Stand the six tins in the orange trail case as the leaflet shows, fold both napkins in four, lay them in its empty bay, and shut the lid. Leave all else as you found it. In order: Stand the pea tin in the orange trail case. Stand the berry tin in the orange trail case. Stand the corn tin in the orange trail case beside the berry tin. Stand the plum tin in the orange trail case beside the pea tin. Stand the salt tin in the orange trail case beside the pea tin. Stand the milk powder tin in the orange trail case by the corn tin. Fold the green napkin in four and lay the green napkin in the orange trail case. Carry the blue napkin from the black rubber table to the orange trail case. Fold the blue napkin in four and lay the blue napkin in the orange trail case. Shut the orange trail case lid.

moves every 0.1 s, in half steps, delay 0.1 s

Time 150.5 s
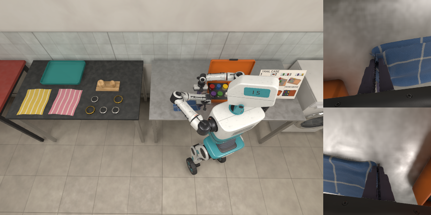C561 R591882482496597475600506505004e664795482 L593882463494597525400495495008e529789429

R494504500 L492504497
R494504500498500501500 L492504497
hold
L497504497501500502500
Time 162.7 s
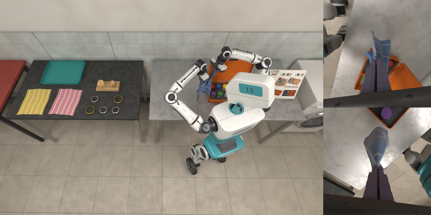C561 R600792476476596486551500414002e688746475 L584792466524596514449500586002e516754408

E380560
E407546
E443528
hold
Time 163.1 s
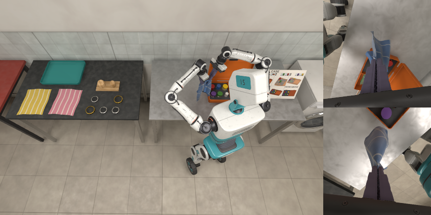C561 R600792476476596486551500414002e688746475 L584792466524596514449500586002e516754408

hold
hold
hold
hold
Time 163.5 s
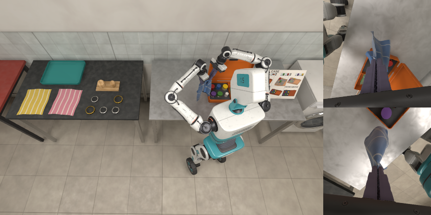C561 R600792476476596486551500414002e688746475 L584792466524596514449500586002e516754408

hold
R502498500500502500533
R502496500
R500494500
hold
R500496500
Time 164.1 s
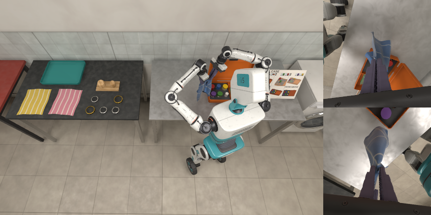C561 R601791476476596486551500414021e688746474 L584792466524596514449500586002e516754408

R500494500
hold
R500496502500500500504 L500498500500498500500
R511494508497500504500 L498488502498494502500
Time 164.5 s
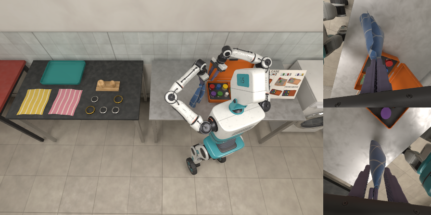C561 R601790476476596486551500414039e688745474 L584792466524596514449500586002e516754408

R524492514497502508509 L497476504495488503500
R539498521494506513500 L497462506493480507500
R547504524491506519509 L495454507492474509500
R551516525490506521500e587542502 L492454509490470509500
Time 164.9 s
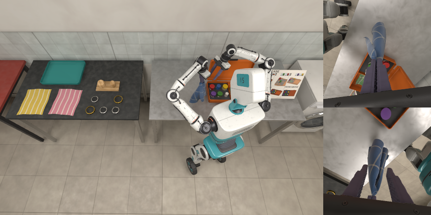C561 R607790480469593483548501412057e696748475 L583786467519597513439501580002e520751410

R553530523488508520507e592548495 L493462507490468509500
R551544521488508522500e591558491 L493468505490468509500
R548552518488508522507 L493474503490468509500
R546554514488508520500 L495476503490466509500e537462498
